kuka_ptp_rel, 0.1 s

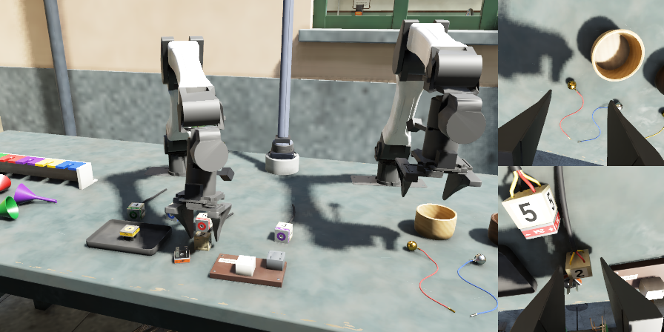R joints 23 35 78 53 97 27, 464 -133 829, 25 -3 -97, 8 100 -1, 50. L joints 0 24 77 79 89 -1, 396 296 913, 0 -2 -100, 2 100 -2, 75. Camera 1189 46 1246, -93 -11 -34, -12 99 0

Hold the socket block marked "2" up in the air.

R: PTP_REL {A1 0.00, A2 0.00, A3 0.48, A4 -0.80, A5 0.00, A6 0.01}
